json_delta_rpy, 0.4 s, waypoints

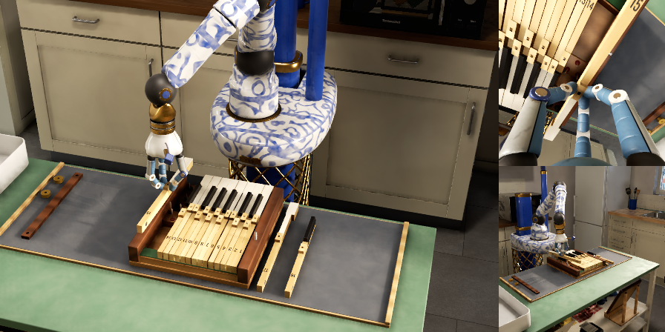R 489 -104 130, 10 3 -99, -1 -100 -3, 6, tips 0 -15 146, 5 7 143, -5 7 143. Base. Camera 1909 507 1197, -80 -23 -55, -27 96 1

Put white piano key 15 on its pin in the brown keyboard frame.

{"arm": {"position": {"x": -1.1, "y": 31.3, "z": -14.6}, "rotation": {"roll": 0.3, "pitch": -1.0, "yaw": 0.0}, "grip": 0.09, "thumb": {"thumb_x": 0.0, "thumb_y": 23.9, "thumb_z": -14.0}, "index": {"index_x": -20.1, "index_y": -16.1, "index_z": -18.0}, "middle": {"middle_x": 20.1, "middle_y": -16.1, "middle_z": -18.0}}, "base": {"forward": 0.0, "left": 0.1, "turn_left": 0.0}}
